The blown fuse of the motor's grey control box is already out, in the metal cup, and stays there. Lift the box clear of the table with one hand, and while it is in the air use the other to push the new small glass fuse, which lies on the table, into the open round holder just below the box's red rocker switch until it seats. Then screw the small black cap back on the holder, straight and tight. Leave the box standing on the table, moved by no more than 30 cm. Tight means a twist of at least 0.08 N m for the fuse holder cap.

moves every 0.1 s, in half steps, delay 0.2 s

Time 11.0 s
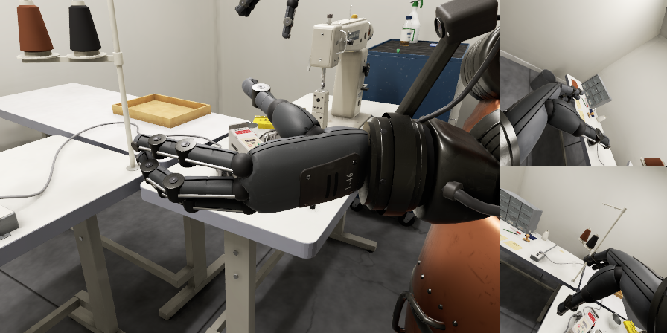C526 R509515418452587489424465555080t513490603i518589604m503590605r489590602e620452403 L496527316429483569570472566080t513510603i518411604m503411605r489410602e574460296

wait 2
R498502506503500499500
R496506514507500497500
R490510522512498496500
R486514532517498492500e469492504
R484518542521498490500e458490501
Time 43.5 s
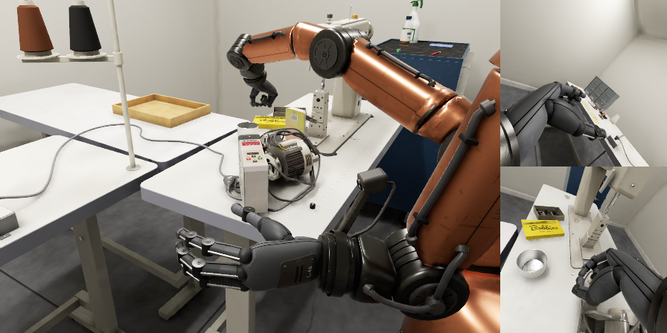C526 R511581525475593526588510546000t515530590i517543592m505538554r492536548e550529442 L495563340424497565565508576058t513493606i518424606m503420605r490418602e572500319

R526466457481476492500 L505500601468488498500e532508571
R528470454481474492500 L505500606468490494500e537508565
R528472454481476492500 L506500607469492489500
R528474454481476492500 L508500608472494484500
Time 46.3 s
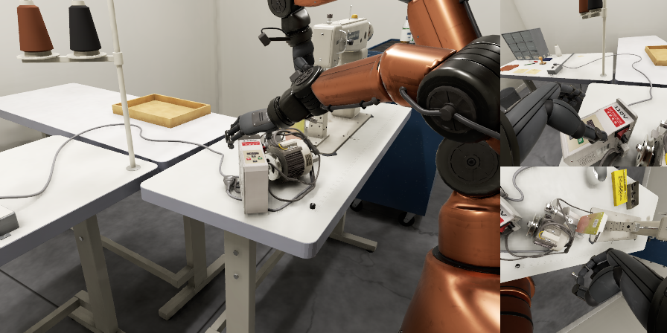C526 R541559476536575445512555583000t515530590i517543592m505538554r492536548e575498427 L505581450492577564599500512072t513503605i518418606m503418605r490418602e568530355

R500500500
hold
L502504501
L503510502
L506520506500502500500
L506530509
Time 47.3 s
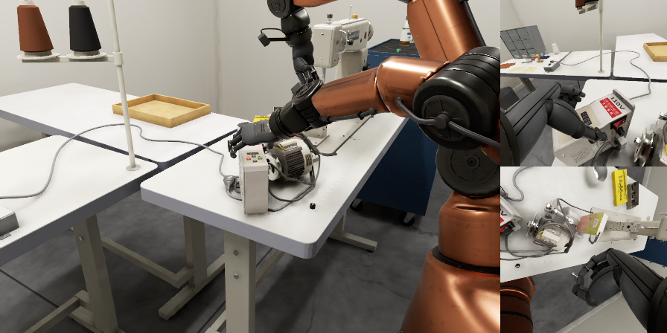C526 R541559476535575445512555583000t515530590i517543592m505538554r492536548e575498427 L507590452493577564599500510072t513503605i518418606m503418605r490418602e568534358

L499530509e506522516
L498520506
L501512503
hold
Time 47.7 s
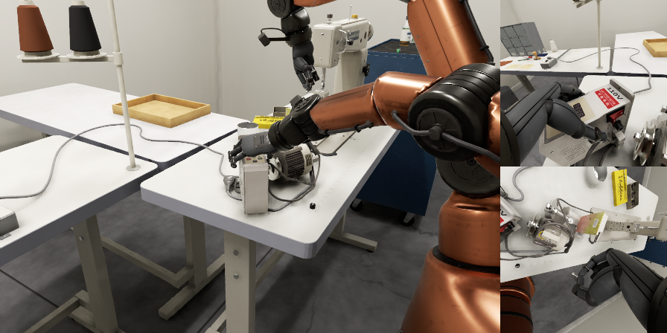C526 R541559476535575445512555583000t515530590i517543592m505538554r492536548e575498427 L507596454494577564599500510072t513503605i518418606m503418605r490418602e569539361

hold
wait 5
Lt500495500i500504500m500505500r500505500
L500498500
Li500504500m500505500r500505500
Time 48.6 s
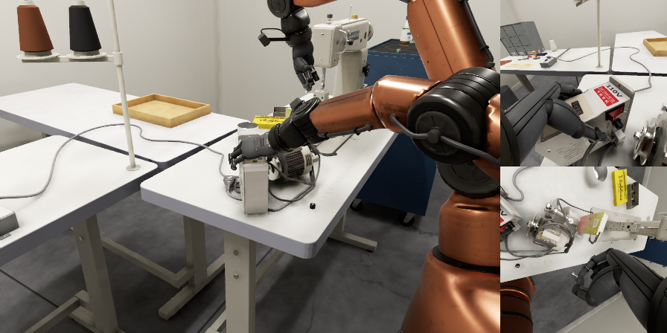C526 R541559476535575445512555583000t515530590i517543592m505538554r492536548e575498427 L507597454493577564599500510071t513502605i518419606m503419605r490418602e569540361

Lt500496500i500504500m500505500r500505500
Lt500495500i500504500m500505500r500505500
Li500504500m500505500r500505500
Lt500496500i500504500m500505500r500505500
Lt500496500i500504500m500505500r500505500
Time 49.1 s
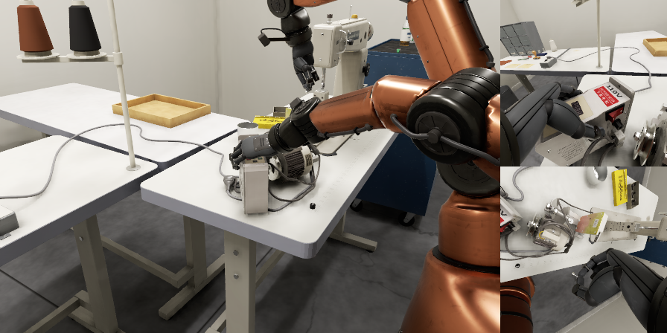C526 R541559476535575445512555583000t515530590i517543592m505538554r492536548e575498427 L507597454493577564599500510057t513495605i518425606m503426605r490426602e569540361

Lt499500500i500504500m500501500r500501500
Li500504500m500499500r500499500
Lt500491500m500503500r500501500
Lt502473496i500513499m500508499r500504500
Lt504458488i499522496m500513497r500506500
Lt504456485i499525495m500514497r500507499
Lt504455484i499527494m500516496
Lm500517496r500507499
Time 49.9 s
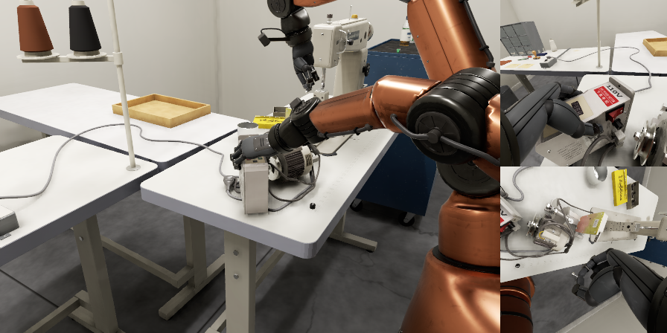C526 R541559476535575445512555583000t515530590i517543592m505538554r492536548e575498427 L507597454494577564600500510048t513491605i517430605m503429605r489429602e569540361

hold
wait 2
R500494500 L501494498
R500482500e505484503 L501482498e500482500
R501466498e505466503 L500464500e500466500
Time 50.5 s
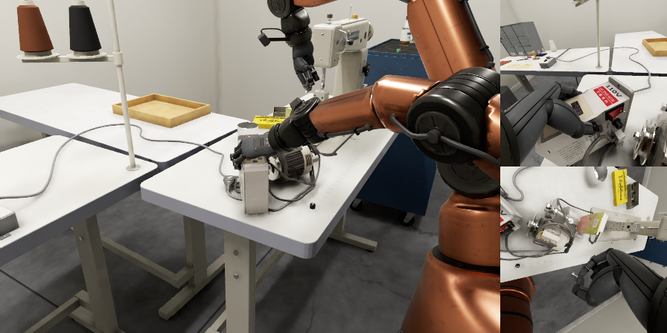C526 R541558476536575445512555583000t515530590i517543592m505538554r492536548e575498427 L507596454494577564600500510048t513491605i517430605m503430605r489430602e569539361

R503452499e503454499 L500442500e501452498
R502444497e501454498 L501432498e501446496
R501446498e501456498 L501432496e500442493
R501454498e500458500 L501442496e499448494
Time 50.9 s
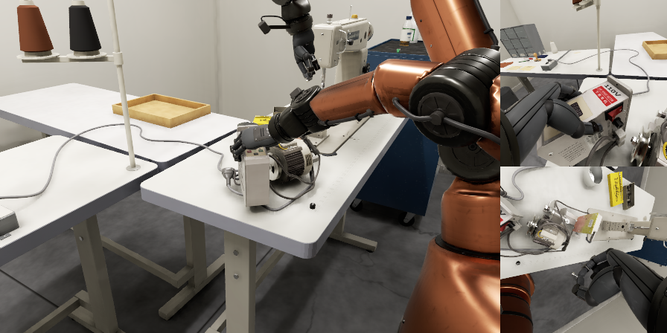C526 R541549476535575445512555583000t515530590i517543592m505538554r492536548e576489427 L507588455494577564599500510048t513491605i516430605m502430605r489430602e569531361

R501460498e500458500 L502450497e499452497
R501468498e500458500 L502462497e500458500
R501482498e500472500 L501476498e501476503
hold
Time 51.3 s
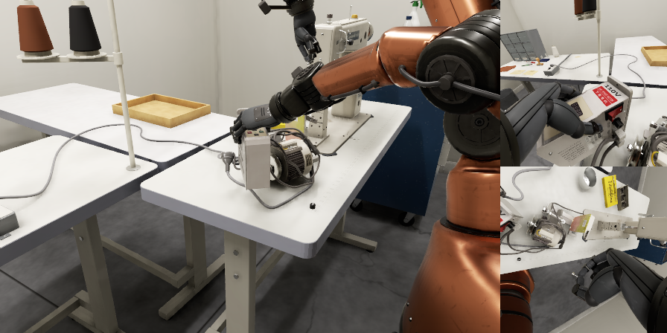C526 R541540476536575445512555583000t515530590i517543592m505538554r492536548e576480427 L507578454493577564599500510048t513491605i516430605m502430605r489430602e569521361

L502494497t503456484r501507500
hold
hold
hold
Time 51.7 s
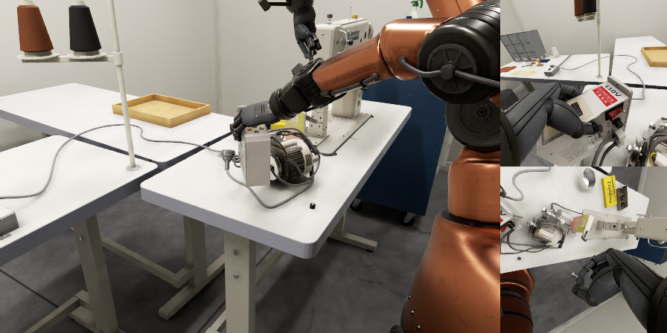C526 R541540476536575444512555583000t515530590i517543592m505538554r492536548e576479427 L507578454493577564599500510048t512491605i516430605m502430605r489430602e569521361

hold
L499486497502500497500
R502498497502500501500 L501478496503498495500
R501500496 L501466496507494490500
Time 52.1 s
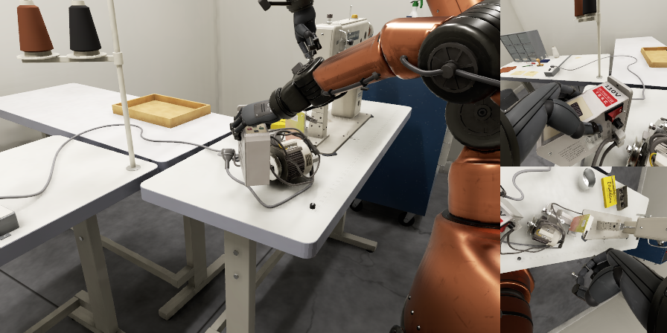C526 R541540476536575445512555583000t515530590i517543592m505538554r492536548e576479427 L507578454494577564599500510048t512491605i516430605m502430605r489430602e569521361

R499500494503502499500 L501458496509492487500
R497502493503502499500 L501450496512490482500
R497502493503502499500 L503448495513490477500
R497502493504502501500 L509452497513488477500
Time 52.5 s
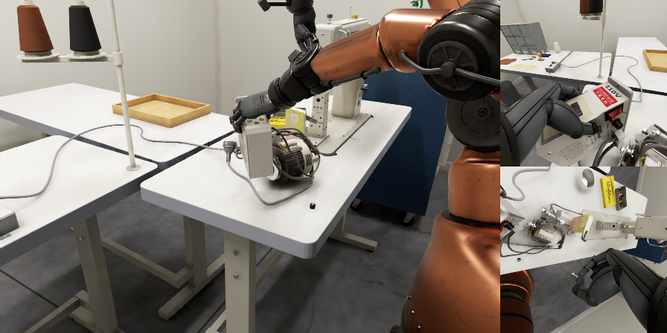C526 R540540476535576445513554583000t515530590i517543592m505538554r492536548e576479427 L507572454496573568598491515048t512491605i516430605m502430605r489430602e567519359

R496502495 L514462497514488478500
R494504494503500499500 L520476499515488477500
R492506495503500499500 L523484498515486477500
R488512492 L526490500514486475500
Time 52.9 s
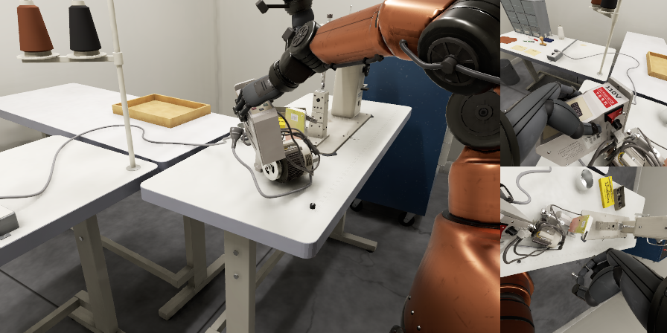C526 R539542475535577447514552584000t515530590i517543592m505538554r492536548e576478426 L509563455502565576593471523048t510491605i516430605m502429605r489429602e566516356

R484516492 L528492501514488475500
R481518490 L529494500515488477500
R479520491 L529494500515488477500
R481518490 L524494499513490480500
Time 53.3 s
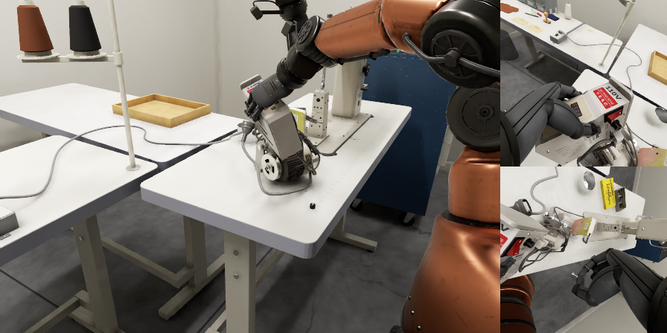C526 R535545473535578447514551585000t515530590i517543592m505538554r492536548e574480427 L515563456504556583584453528048t509490605i516430605m502429605r489428602e566513354

R484516492 L522494500511492483500t509456484i501527494m502518496r500508499
R487512494 L516494498509494487500
R493506496 L510492499507496490500
R498502496 L506494499
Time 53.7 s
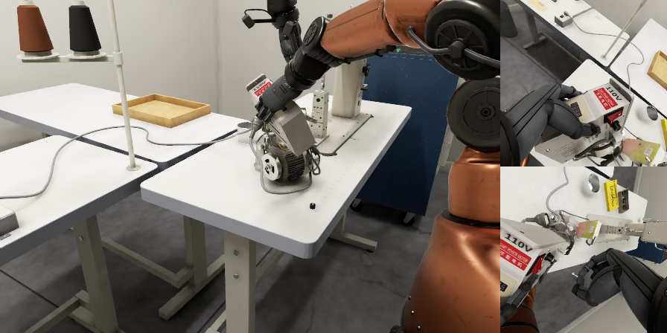C526 R532549472535578447514551585000t515530590i517543592m505538554r492536548e571481428 L519562456505549587575441529048t509490605i517430605m503429605r489428602e566511353

L504494498502500497500
R501498498 Lt510456484
hold
hold
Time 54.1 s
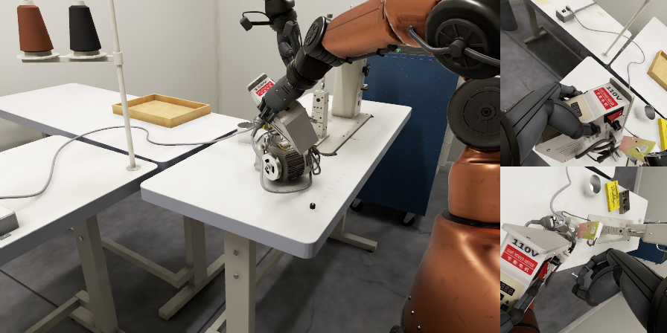C526 R531550472535578447514551585000t515530590i517543592m505538554r492536548e571481428 L520562456505548587574440530048t509490605i517430605m504429605r489428602e566511353

hold
hold
R502496497 Lt510456483m500518496r499508500
L502492497
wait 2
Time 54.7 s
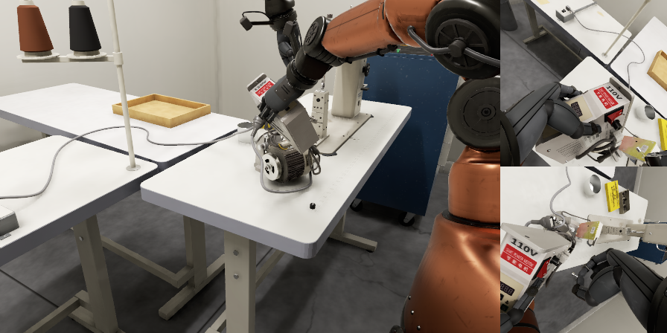C526 R531549472535578447514551585000t515530590i517543592m505538554r492536548e571481428 L520562456505548587574440529048t511490605i517429605m503429605r489428602e566511353

L502494497
hold
R501500498 L502494497
R499502497
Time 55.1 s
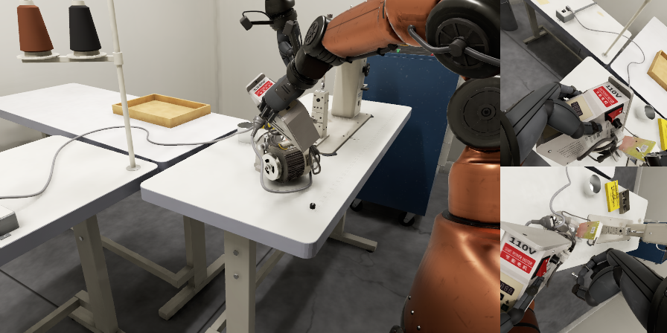C526 R531549472535578447514551585000t515530590i517543592m505538554r492536548e571481428 L520562456505548587574440530048t512490605i517429605m503429605r488428602e566511353

R495508497497500501500
R492514495494498501500
R491518496494498501500
R489516495494498501500
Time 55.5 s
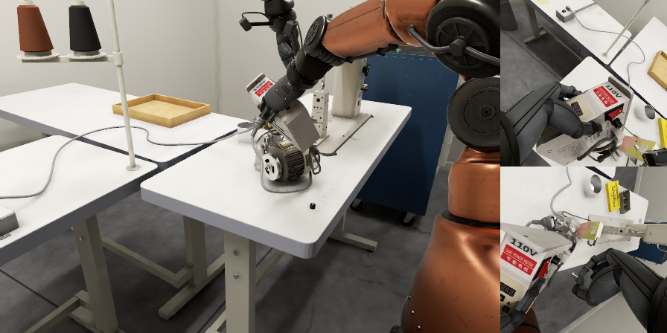C526 R530551471535577446514552584000t515530590i517543592m505538554r492536548e570482429 L520562456505548587574440530048t512490605i517429605m503429605r488428602e566511353

R491514496494498501500
R493510496496498502500
R498506496
hold
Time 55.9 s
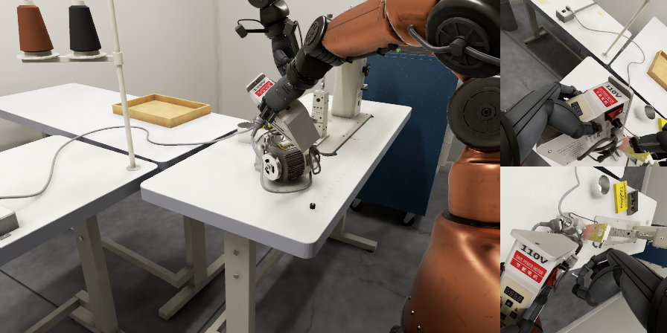C526 R528555471535575444512556582000t515530590i517543592m505538554r492536548e568484431 L520562456505548587574440530048t512490605i517429605m503429605r488428602e566511353

R501498498
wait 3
R501498498
R498496499
hold
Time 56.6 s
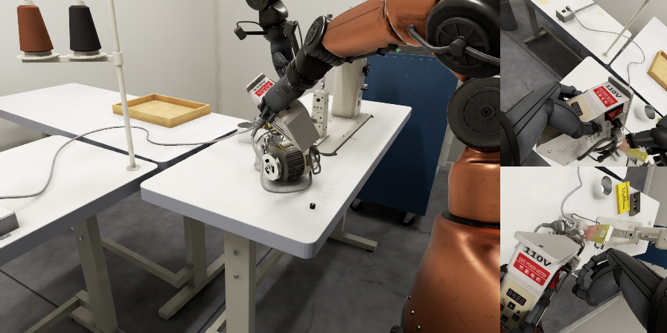C526 R527555470535575444511556582000t515530590i517543592m505538554r492536548e568485431 L520562456505548587574440530048t512490605i517429605m503429605r488428602e566511353

R497498498
R497500498
R497502498
R498502496
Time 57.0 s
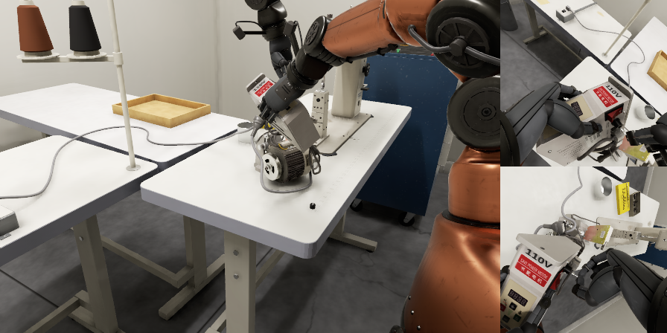C526 R526555470535575444511556582000t515530590i517543592m505538554r492536548e567485431 L520562456505548587574440530048t512490605i517429605m503429605r488428602e566511353

hold
hold
R501498498
hold
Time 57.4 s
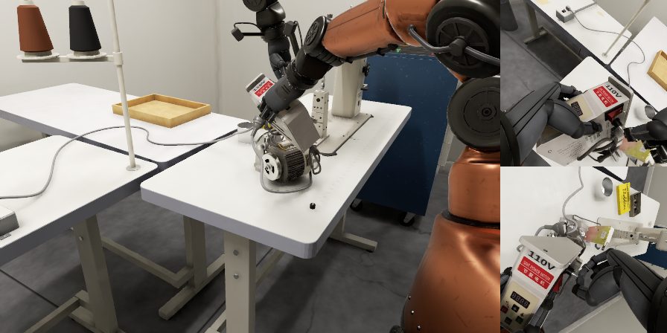C526 R526556470535575444511556582000t515530590i517543592m505538554r492536548e567485431 L520562456505548587574440530048t512490605i517429605m503429605r488428602e566511353

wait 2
R501500498
hold
R501500498
R501500498
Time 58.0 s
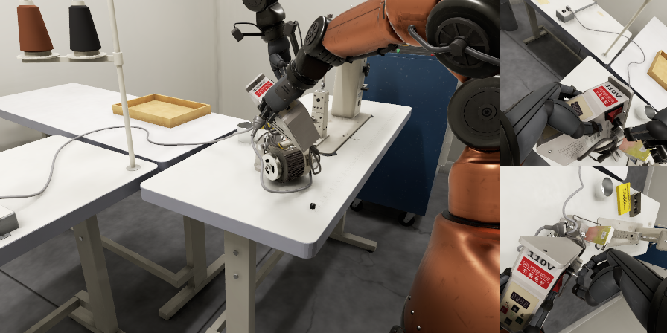C526 R526556470535575444511556582000t515530590i517543592m505538554r492536548e567485431 L520562456505548587574440530048t513490605i517429605m503429605r488428602e566511353

hold
hold
hold
R501498498 Li500529494r501508499
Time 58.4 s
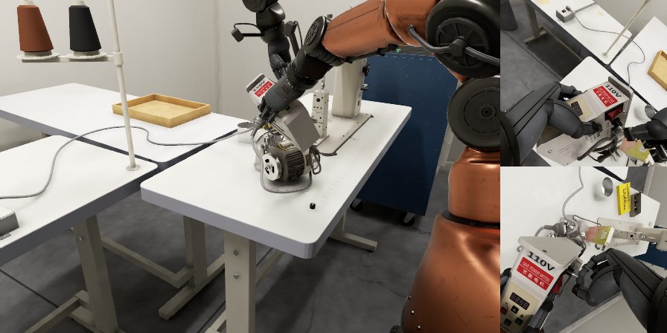C526 R526556470535575444511556582000t515531590i516543592m505538554r492536548e567485431 L520562456505548587574440530048t513490605i517429605m503429605r488428602e566511353

hold
R503500499
hold
hold
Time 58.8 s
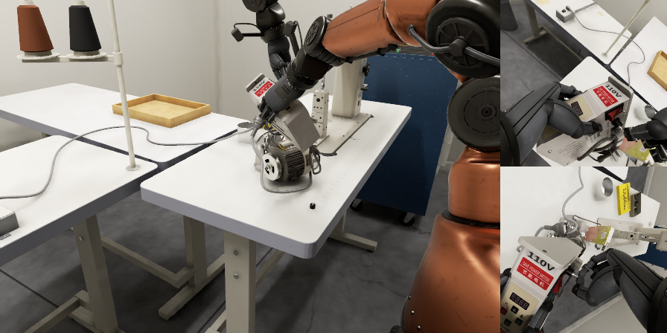C526 R526556470535575444511556582000t515531590i516543592m505538554r492536548e567485431 L520562456505548587574440530048t513490605i517429605m503429605r489428602e566511353

hold
hold
R503498499
hold
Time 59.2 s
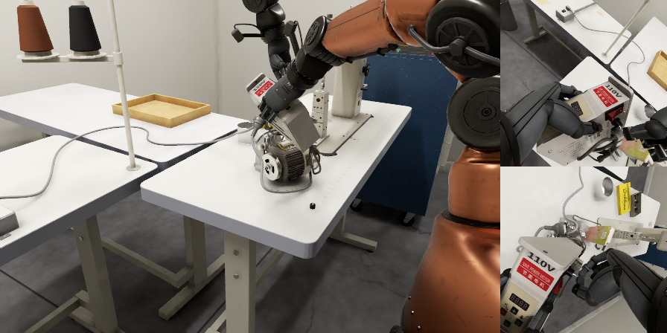C526 R526556470535575444511556582000t515531590i516543592m505538554r492536548e567486431 L520562456505548587574440529048t513490605i518429605m503429605r489428602e566511353

hold
R501498498 L502494497502500497500
hold
hold
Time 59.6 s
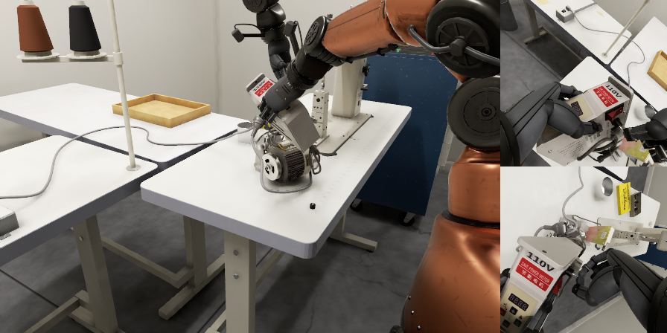C526 R526556471535575444511556582000t515531590i516543592m505538554r492536548e567486431 L520562456505548587574439530048t513490605i518429605m503429605r489428602e566511353

R499500497
R498500496
R498500496
R496502495
R496502495
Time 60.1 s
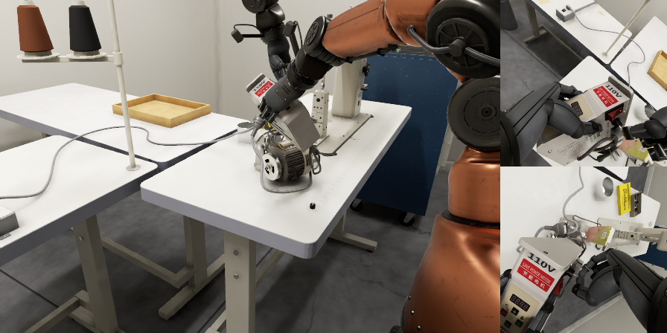C526 R525557470535575444511556582000t515531590i516543592m505538554r492536548e567486431 L520562456505548587574439530048t513490605i518429605m503429605r489428602e566511353

R498500496
R499500497
hold
hold
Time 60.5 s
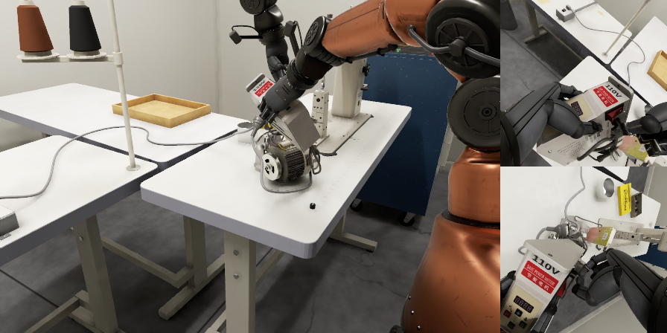C526 R525557470535575444511556582000t515531590i516543592m505538554r492536548e566486432 L520562456505548587574439530048t513490605i518429605m503429605r489428602e566511353

hold
Rt501502500i500498499
Rt499500500i500499500
Rt500498500i500502500
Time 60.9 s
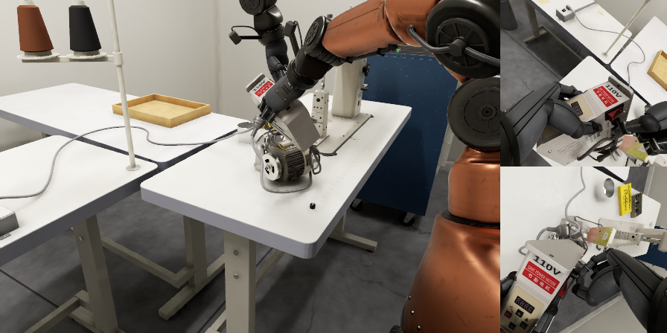C526 R524558470535575444511556582000t515531590i516543592m505538554r492536548e566486432 L520562456505548587574439530048t513490605i518429605m503429605r489428602e566511353

Rt500495500i500505500
Rt500495500i500506500
Rt500498500i499507500m500499503r500499503
Rt500501500m500499505r500499504
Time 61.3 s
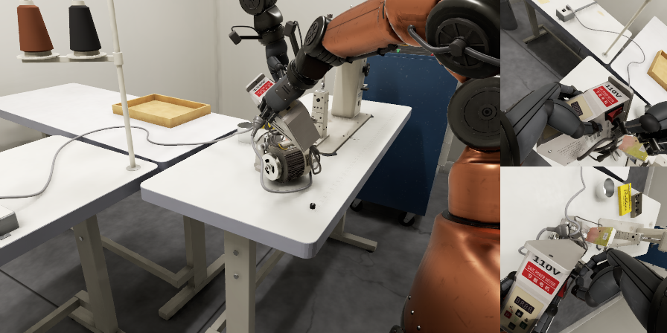C526 R524558470535575444511556582003t515527590i516547592m505538554r492536548e566486432 L520562456505548587574439529048t513490605i518429605m503429605r489428602e566511353

Rm500499506r500499505
R503496499m500500505r500499504
R509492501r500499504
R513488502m500500502
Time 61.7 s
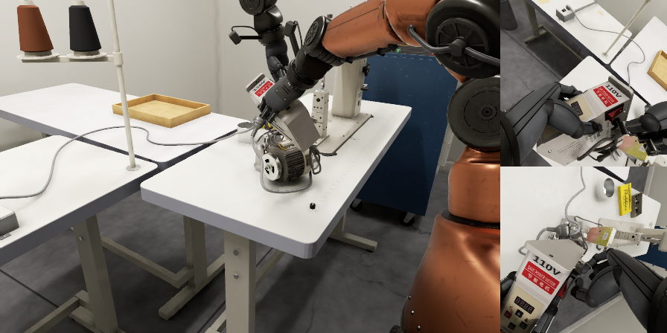C526 R524558470535575444511556582004t515527590i515552592m505537559r492535552e566486432 L520562456505548587574439529048t513490605i518429605m503429605r489428602e566511353

R515486503
R513488499
R509490489
R505492482
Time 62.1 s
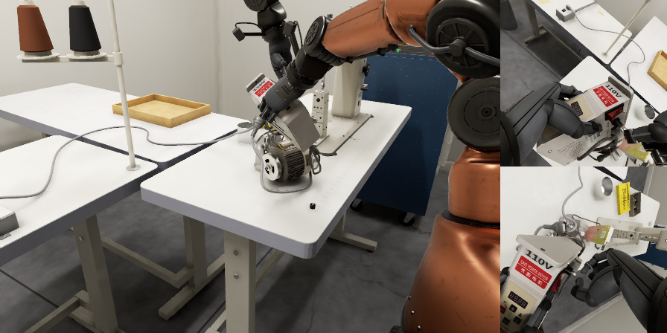C526 R527555471535575444511556582004t515528590i515552592m505537562r492534555e568485431 L520562456505548587574439529048t513490605i518429605m503429605r489428602e566511353

R502494482
R499496487
R497500493
R496502495
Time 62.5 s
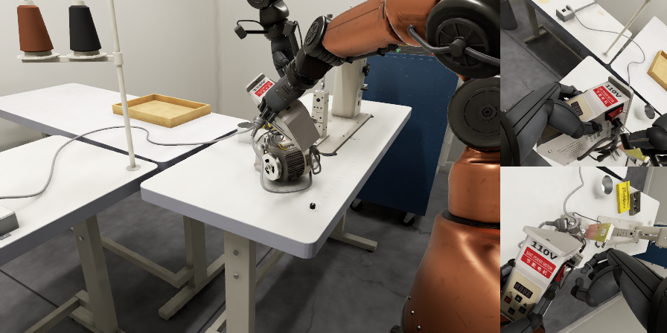C526 R528554468535575444511556582004t515528590i515552592m505537562r492534555e569483429 L520562456505548587574439529048t513490605i518429605m503429605r489428602e566511353

R495502497
R495502497
R496502495
R498502496
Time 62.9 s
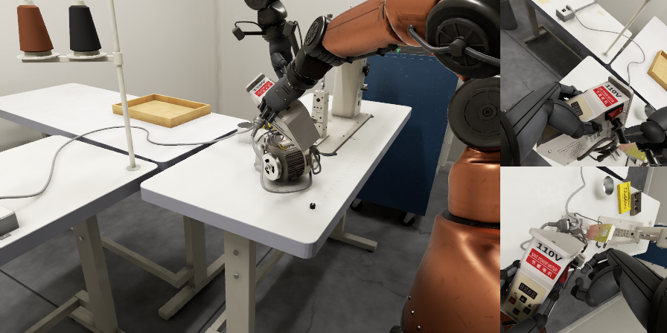C526 R526555467535575444512556582004t515528590i515552592m505537562r492534555e568484430 L520562456505548587574439529048t513490605i518429605m503429605r489428602e566511353

hold
Ri499499500
hold
hold
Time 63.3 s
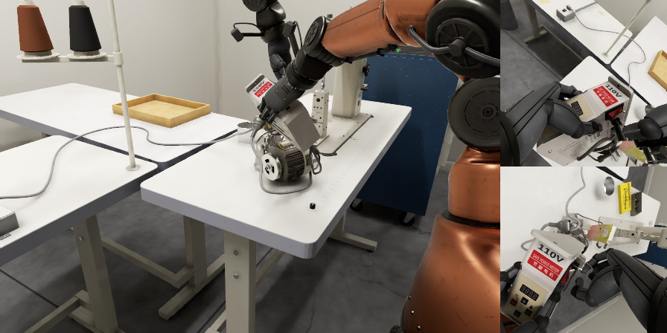C526 R526556467535575444512556582004t515528590i515552592m505537562r492534555e568484430 L520562456505548587574439530048t513490605i518429605m503429605r489428602e566511353

hold
R506494499
R513488502499500502500
R528478509497496505500i500500499
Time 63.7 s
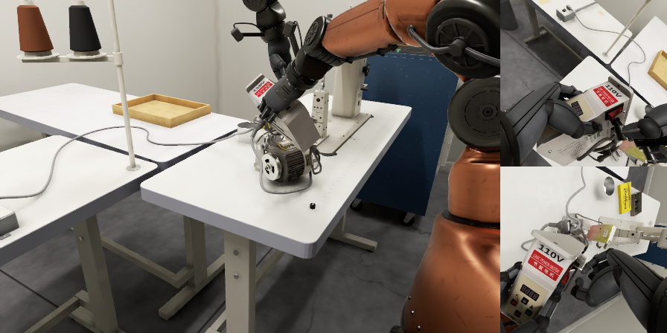C526 R526556467535575444511556582003t515528590i515551592m505537562r492534555e568484430 L520562456505548587574439530048t513490605i518429605m503429605r489428602e566511353

R541470515495492508500
R550462518490486512500
R558456521486480517500
R560456522486478522500
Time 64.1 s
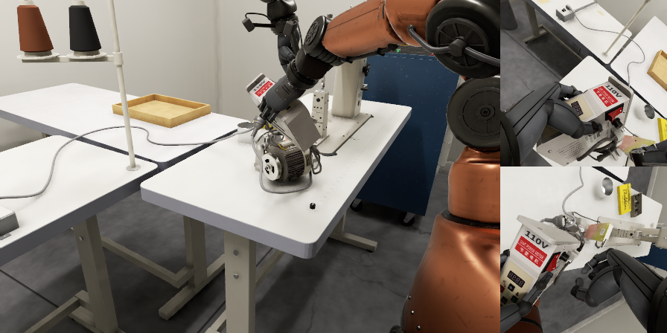C526 R533550470534574442503561579003t515528590i515551591m505537562r492534555e574480428 L520562456505548587574439529048t513490605i518429605m503429605r489428602e566511353

R559462520485476523500
R552478512487474520500
R544494505488470518500
R535514497490468515500 L498494499
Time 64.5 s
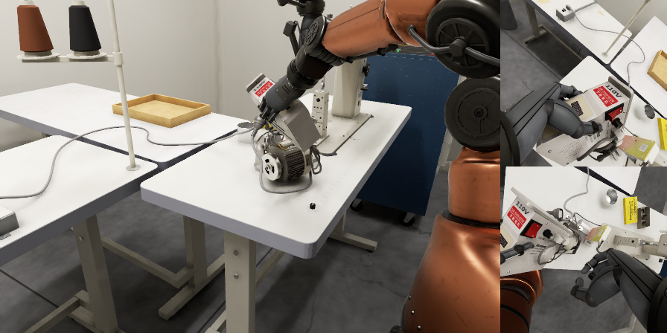C526 R544543474533573440482567572003t515528590i515551591m505537562r492534555e580477426 L520562456505548587574439529048t513490605i518429605m503429605r489428602e566511353

R530528491492466512500 L496494499503498499500
R526538486495464511500 L493494500506498499500
R526538486494464513500 L490496501506498499500
R527536484494466513500 L489496502507496500500
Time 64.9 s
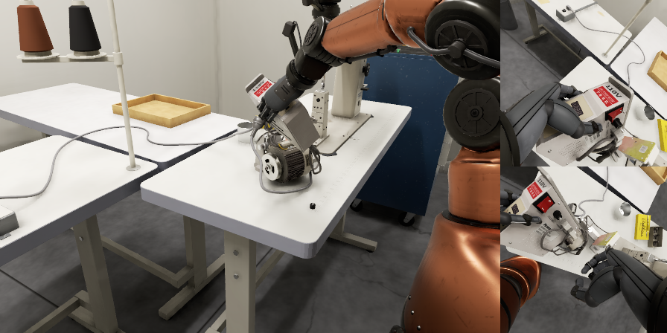C526 R552548474541573445456569558003t515528590i515551591m505537562r492534555e583475424 L519562457504547588574439529048t513490605i518429605m503429605r489428602e566512353

R526538486495466511500 L485498505509494501500
R526538486495464511500 L484498506510494499500
R527538484494464513500 L480500506510494499500
R527538484494464513500 L480500506510494499500
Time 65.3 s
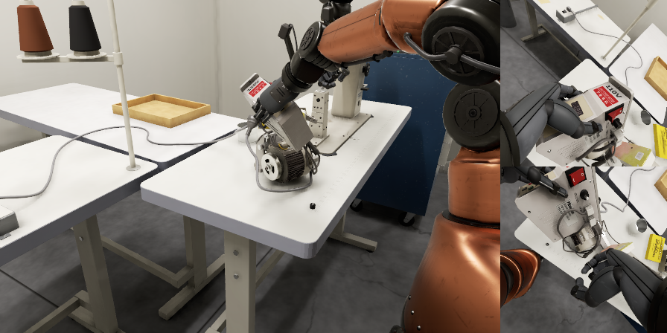C526 R558557471548574454437566541003t515528590i515551591m505537562r492534555e585475423 L516563458500543590573439529048t513490605i518429605m503429605r489428602e565514354

R527536484495464511500 L480498506509494501500
R526536486495466511500 L482500505509496501500
R524538485494466513500 L485498505509496501500
R518538480497466515500 L486498503507496500500
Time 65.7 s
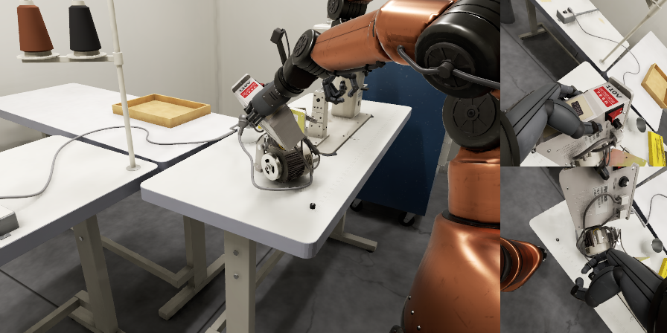C526 R564565469553577464423561519003t515528590i515551591m505537562r492534555e585475424 L511564460496538592573438529048t513490605i518429605m503429605r489428602e565518356

R510540478501468517500 L491496503506496499500
R498540470501470520500 L493496500
R489542466504472524500 L498496499504498498500
R481544464504474527500 L499494497
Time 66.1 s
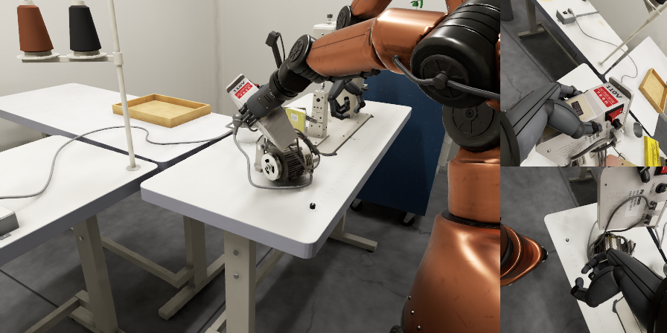C526 R565575465550583475414551498003t515528590i515551591m505537562r492534555e585476425 L508565461494536593573438529048t512490605i518429605m503429605r489428602e565521358

R478544461506474528500
R475544462506474528500 L501492498503500499500
R476546463506476528500
R478546461506476528500
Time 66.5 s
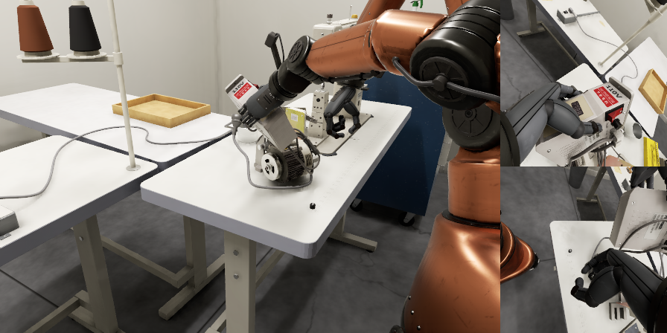C526 R560585457536592487408533482003t515528590i515551591m505537562r492534555e585476426 L508565461493535593572437529048t512490605i518429605m503429605r489428602e565521358

R478546461506474528500
R476546463506474528500e502522533
R478544464506474528500
R481540466505476525500
